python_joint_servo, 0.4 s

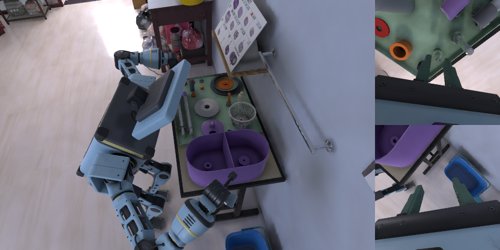R joints 117 55 -57 104 101 -97 -21, 524 -257 967, 12 35 -93, 95 -32 0, 60. L joints 119 135 -97 121 88 -80 -55, 151 612 780, -1 0 -100, -66 -75 1, 26. Torso joints 298. Base. Camera 511 -683 1959, -15 62 -77, 99 14 -7
right.servo_j([2.036, 0.967, -1.004, 1.807, 1.762, -1.687, -0.371])
right.gripper.move(0.060)
left.servo_j([2.071, 2.355, -1.690, 2.106, 1.531, -1.388, -0.966])
left.gripper.move(0.026)
torso.move(0.298)
base.move(0.000, 0.000, 0.000)

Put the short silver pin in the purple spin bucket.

right.servo_j([2.038, 0.966, -1.003, 1.806, 1.763, -1.689, -0.370])
left.servo_j([2.081, 2.351, -1.724, 2.104, 1.510, -1.365, -0.962])
